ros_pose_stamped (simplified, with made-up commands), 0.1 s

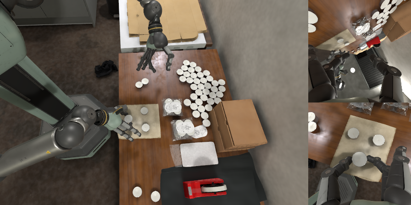R 495 199 799, 25 50 -83, 91 -42 2, 33, tips 0 -27 145, 23 92 138, 0 24 147, -23 92 138. L 483 446 918, 63 -51 -58, 77 40 49, 50, tips 0 35 145, 23 -103 129, 0 -33 146, -23 -102 129. Camera 713 79 1519, -22 33 -92, 78 63 4
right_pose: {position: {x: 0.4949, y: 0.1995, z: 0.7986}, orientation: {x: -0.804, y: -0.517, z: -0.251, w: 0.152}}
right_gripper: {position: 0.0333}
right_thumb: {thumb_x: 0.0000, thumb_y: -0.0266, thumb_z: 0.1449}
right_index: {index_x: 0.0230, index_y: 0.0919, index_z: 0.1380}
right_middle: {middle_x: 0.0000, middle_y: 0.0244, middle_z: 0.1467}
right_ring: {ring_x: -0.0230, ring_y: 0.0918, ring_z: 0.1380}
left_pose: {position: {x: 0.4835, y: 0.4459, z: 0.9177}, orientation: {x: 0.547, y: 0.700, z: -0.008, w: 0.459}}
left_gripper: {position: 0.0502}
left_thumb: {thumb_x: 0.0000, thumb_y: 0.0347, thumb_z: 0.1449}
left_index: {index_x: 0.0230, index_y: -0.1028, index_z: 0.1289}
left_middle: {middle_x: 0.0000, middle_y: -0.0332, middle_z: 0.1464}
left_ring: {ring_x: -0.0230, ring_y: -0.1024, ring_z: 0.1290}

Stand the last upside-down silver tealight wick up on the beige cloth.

right_pose: {position: {x: 0.4948, y: 0.2009, z: 0.7965}, orientation: {x: -0.804, y: -0.517, z: -0.251, w: 0.152}}
right_gripper: {position: 0.0187}
right_thumb: {thumb_x: 0.0000, thumb_y: -0.0226, thumb_z: 0.1442}
right_index: {index_x: 0.0230, index_y: 0.0963, index_z: 0.1338}
right_middle: {middle_x: 0.0000, middle_y: 0.0180, middle_z: 0.1452}
right_ring: {ring_x: -0.0230, ring_y: 0.0963, ring_z: 0.1338}
left_pose: {position: {x: 0.4835, y: 0.4460, z: 0.9176}, orientation: {x: 0.547, y: 0.700, z: -0.008, w: 0.459}}
left_gripper: {position: 0.0509}
left_thumb: {thumb_x: 0.0000, thumb_y: 0.0351, thumb_z: 0.1450}
left_index: {index_x: 0.0230, index_y: -0.1028, index_z: 0.1293}
left_middle: {middle_x: 0.0000, middle_y: -0.0335, middle_z: 0.1465}
left_ring: {ring_x: -0.0230, ring_y: -0.1028, ring_z: 0.1291}
